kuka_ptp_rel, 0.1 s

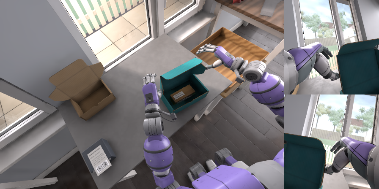R joints 35 24 -5 124 38 -37 16, 556 -126 192, 60 54 -59, 71 -1 70, 64, tips 16 7 125, 21 86 126, 4 87 125, -13 87 121. L joints 34 24 -3 125 39 -38 16, 552 130 192, 59 -54 -60, -71 -1 -70, 65, tips 17 -7 124, 21 -87 125, 4 -87 125, -13 -87 121. Torso joints 388. Base. Camera 229 276 795, 45 -8 -89, -44 -89 -14

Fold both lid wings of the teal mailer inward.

R: PTP_REL {A1 1.33, A2 2.45, A3 -1.20, A4 -1.41, A5 4.44, A6 0.55, A7 -0.91}
R: GRIP(64.7)
L: PTP_REL {A1 0.99, A2 1.97, A3 -0.98, A4 -1.21, A5 3.80, A6 0.60, A7 -0.88}
L: GRIP(65.9)
L: SET_thumb({thumb_x -1.2, thumb_y -0.1, thumb_z 0.6})
